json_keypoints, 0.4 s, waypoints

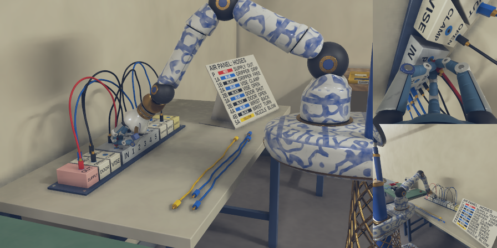R 721 15 81, 70 -9 -71, 71 -8 70, 2, tips 0 -5 141, 11 2 144, -11 2 144. Base. Camera 110 1279 530, 27 -92 -27, -96 -27 -3
{"arm": {"points": [637.2, 26.1, 166.7, 712.9, 15.7, 73.5, 728.6, 13.9, 89.2], "thumb": [0.0, -4.7, 141.5], "index": [10.7, 2.4, 144.2], "middle": [-11.5, 2.2, 144.4]}, "base": [0.0, 0.0, 0.000]}

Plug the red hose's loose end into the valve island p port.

{"arm": {"points": [640.1, 25.9, 163.2, 706.1, 16.5, 61.4, 735.3, 13.2, 88.5], "thumb": [0.0, 10.3, 130.5], "index": [-18.8, -10.6, 119.7], "middle": [18.5, -10.8, 119.9]}}
